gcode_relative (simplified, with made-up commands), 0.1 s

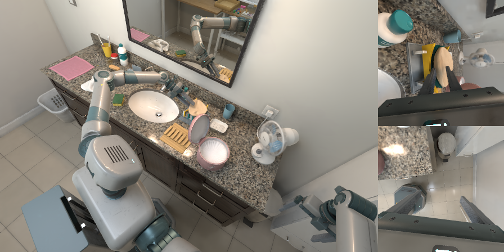R 510 -512 253, 0 0 -100, 0 -100 0, 128. L 709 295 109, 36 -76 -54, 23 -49 84, 32. Base. Camera 62 -258 984, 47 39 -80, 74 -67 10

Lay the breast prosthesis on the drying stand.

T2 G91 G1 X-4.0 Y8.1 Z7.2 A0.0 B0.0 C0.0 S35.3
